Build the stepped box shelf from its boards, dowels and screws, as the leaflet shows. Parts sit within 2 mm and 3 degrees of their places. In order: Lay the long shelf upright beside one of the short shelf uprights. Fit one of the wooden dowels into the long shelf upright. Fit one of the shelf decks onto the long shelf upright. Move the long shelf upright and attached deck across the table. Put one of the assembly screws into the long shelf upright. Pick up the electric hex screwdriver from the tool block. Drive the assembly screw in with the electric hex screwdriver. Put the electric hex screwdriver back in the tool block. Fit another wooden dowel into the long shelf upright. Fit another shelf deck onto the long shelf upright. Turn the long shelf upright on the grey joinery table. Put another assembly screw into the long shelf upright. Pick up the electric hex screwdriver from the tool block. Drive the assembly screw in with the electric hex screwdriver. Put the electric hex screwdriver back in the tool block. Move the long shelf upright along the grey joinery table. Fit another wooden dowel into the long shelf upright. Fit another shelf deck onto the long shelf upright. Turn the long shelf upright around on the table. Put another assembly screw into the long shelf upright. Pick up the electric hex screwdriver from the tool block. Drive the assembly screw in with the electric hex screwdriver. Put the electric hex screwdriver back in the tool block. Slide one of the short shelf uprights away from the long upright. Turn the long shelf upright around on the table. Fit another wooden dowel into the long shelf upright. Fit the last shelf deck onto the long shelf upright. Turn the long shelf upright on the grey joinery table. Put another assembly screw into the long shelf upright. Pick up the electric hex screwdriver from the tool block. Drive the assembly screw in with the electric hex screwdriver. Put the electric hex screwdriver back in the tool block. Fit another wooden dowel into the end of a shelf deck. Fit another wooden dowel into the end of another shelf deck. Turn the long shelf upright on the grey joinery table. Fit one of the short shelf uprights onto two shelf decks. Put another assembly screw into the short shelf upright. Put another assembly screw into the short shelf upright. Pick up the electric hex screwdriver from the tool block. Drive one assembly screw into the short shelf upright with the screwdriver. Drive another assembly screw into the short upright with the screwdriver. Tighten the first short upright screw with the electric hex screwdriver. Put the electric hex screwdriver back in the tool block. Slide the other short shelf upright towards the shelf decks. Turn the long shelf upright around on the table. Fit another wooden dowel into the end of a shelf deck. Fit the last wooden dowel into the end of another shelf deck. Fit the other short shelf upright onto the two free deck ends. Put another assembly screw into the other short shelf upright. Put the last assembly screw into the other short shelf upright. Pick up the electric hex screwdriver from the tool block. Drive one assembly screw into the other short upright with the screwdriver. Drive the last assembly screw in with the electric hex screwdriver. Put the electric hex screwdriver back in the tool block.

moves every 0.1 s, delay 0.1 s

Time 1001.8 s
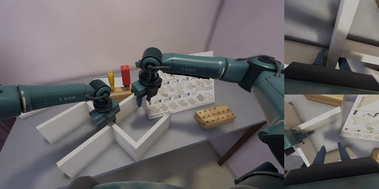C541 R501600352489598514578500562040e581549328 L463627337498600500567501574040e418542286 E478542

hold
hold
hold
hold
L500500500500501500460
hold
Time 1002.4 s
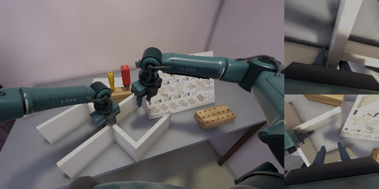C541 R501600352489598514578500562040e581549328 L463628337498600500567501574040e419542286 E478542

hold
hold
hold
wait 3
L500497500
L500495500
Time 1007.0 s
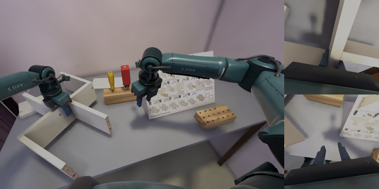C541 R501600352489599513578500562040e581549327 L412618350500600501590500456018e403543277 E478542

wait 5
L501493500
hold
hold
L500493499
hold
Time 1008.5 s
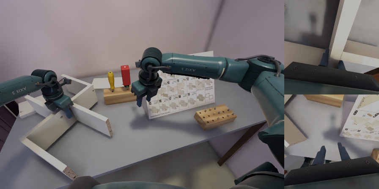C541 R501600351489599513578500562040e581549327 L412624349501600501589500455018e404546277 E478542

L501504500
L500502499
L500498499
hold
hold
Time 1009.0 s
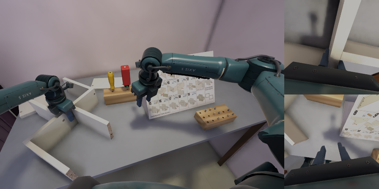C541 R501600352489598513578500562040e581549327 L412628349500600501589500455018e406549278 E478542

hold
L501494500
L501499500501500499522
hold
L500501500
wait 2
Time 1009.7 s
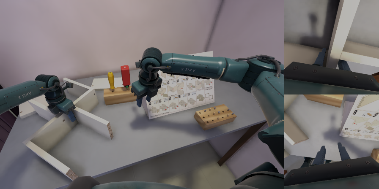C541 R501600352489598514578500562040e581549328 L412628350501600501589500455040e405549278 E478542

hold
L501498499
L500485500
L500468500
L500453500
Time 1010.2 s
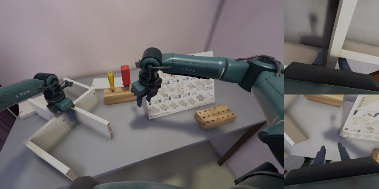C541 R501600352489598513578500562040e581549328 L412626350501600501589500455040e405548278 E478542

Re500500500 L500446499e492467497
L499453499
L500466500499501500500
L500482500
hold
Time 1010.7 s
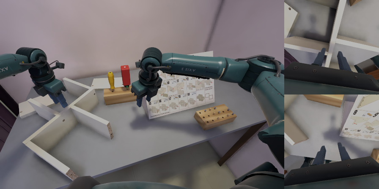C541 R501600352489598514578500562040e581549328 L412602350501600501589500455040e401534276 E478542

hold
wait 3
L500501500
hold
hold
hold
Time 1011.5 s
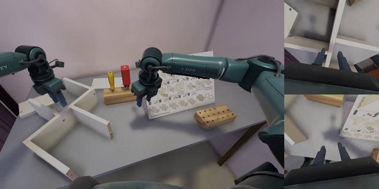C541 R501600352489598514578500562040e581549328 L412601350501600501589500455040e401534276 E478542

hold
L500500501
hold
L500500500
hold
R507501501501503499483
R520503503503510498500
R536505506506518497500
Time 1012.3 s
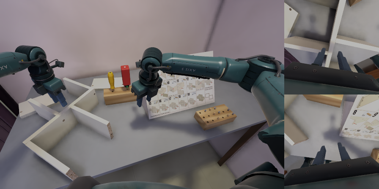C541 R501600352489598514579500562040e581549327 L412601350501600501589500455040e401534276 E478542

R548506508508524497500
R556507509510527496500
R558508508510529495500
R558508508510529496500
R559507508510529496500
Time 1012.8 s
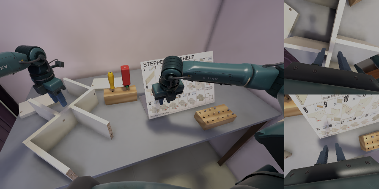C541 R524603356503596529596489526024e597549319 L412601350501600501589500455040e401534276 E478542

R559507508510528496500
R558508508510528496500
R558508507510528495500e516494484
R559508507510529495500
R559508507511529496500
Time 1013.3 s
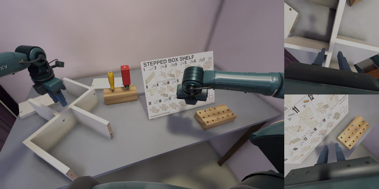C541 R556608360528588538594483470023e609547308 L412601350501600501589500455040e401534276 E478542

R558509505511528496500
R558509505510528496500
R558510505510528496500
R557509505510528496500
R555509504510528496500
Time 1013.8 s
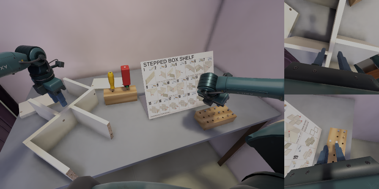C541 R591613364556577530559489420023e615546301 L412601350501600501589500455040e401534276 E478542

R549508503509525496500
R538507502507519497500
R525505502504512498500
R511502501502505499500
hold
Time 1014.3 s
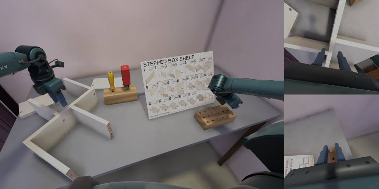C541 R614617366569571515523499403023e615547301 L412601350501600501589500455040e401534276 E478542

hold
hold
hold
R499500501
hold
hold
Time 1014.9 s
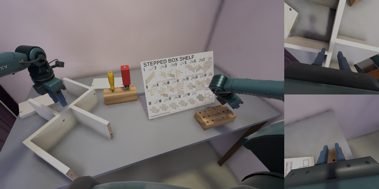C541 R615617366570570515521500402023e615547301 L412601350501600501589500455040e401534276 E478542

hold
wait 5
R499509503
R498518506500500501500
R498519505
R498516503
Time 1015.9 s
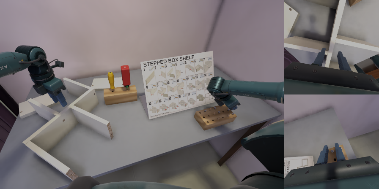C541 R614621368569571514521500402023e613549303 L412601350501600501589500455040e401534276 E478542

R499514501
R500512500
R501507500
Re499497502
hold
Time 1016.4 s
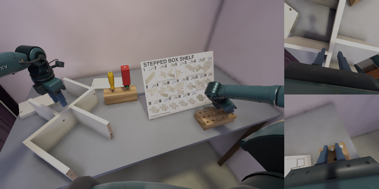C541 R614628368569571515521500402023e611552304 L412601350501600501589500455040e401534276 E478542

hold
hold
R500500500500500500477
hold
hold
hold
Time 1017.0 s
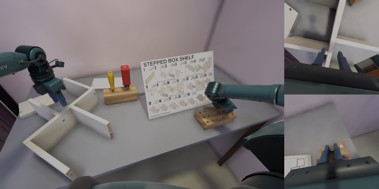C541 R614628368569571515521500402010e611551305 L412601350501600501589500455040e401534276 E478542

hold
hold
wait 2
R500489500
R500478500
R500473500
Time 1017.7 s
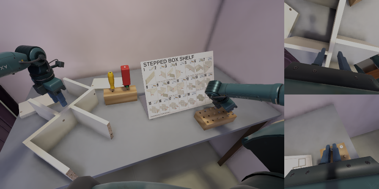C541 R614625368569571515521500402008e612550304 L412601350501600501589500455040e401534276 E478542

R500473500
R500473500
R499475500
R500484500
hold
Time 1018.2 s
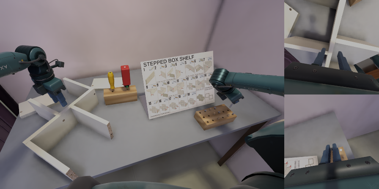C541 R614611368569571515521500402008e615546301 L412601350501600501589500455040e401534276 E478542

hold
hold
hold
B497503495
B491509487
R500499499 B485516478
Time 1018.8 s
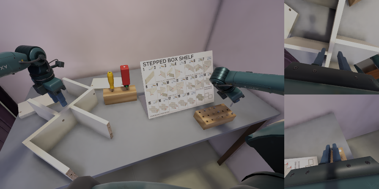C541 R614611368569571515521500402008e615545302 L412601350501600501589500455040e401534276 E478542

B479523470
B474528463
B471531458
B469534454
B468536451
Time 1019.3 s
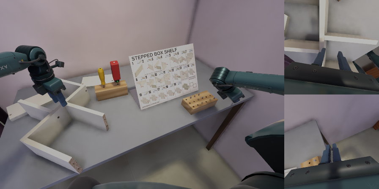C541 R614611368569571515521500402008e615545305 L412601350501600501589500455040e401534277 E478542

B468536451
B469535453
B471532456
B474528461
B478523468
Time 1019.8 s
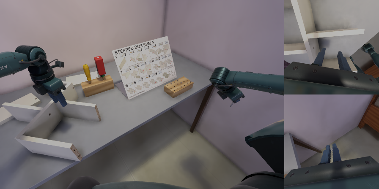C541 R614610369569571515521500402008e615545305 L412601350501600501589500455040e401534277 E478542

B483518476
B489512484
B496505492
B499503496
B500506493
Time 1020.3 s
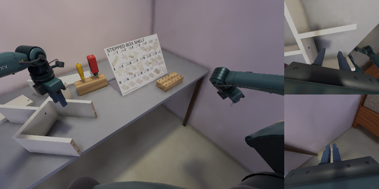C541 R614610369569571515521500402008e615545301 L412601350501600501589500455040e401534276 E478542

B499513486
B499519479
B498524474
B498528469
B497532466
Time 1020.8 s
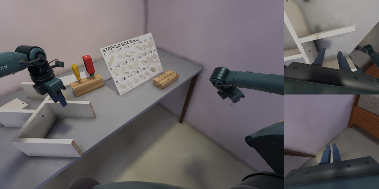C541 R614611368569571515521500402008e615545303 L412601350501600501589500455040e402534276 E478542

B498534463
B498536461
B498536460
B498536461
B498535462
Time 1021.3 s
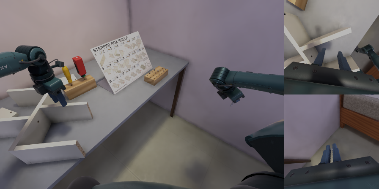C541 R614611368569571515521500402008e616545304 L412601350501600501589500455040e402534276 E478542

B498533464
B498529467
B498525472
B499521477
B499516483
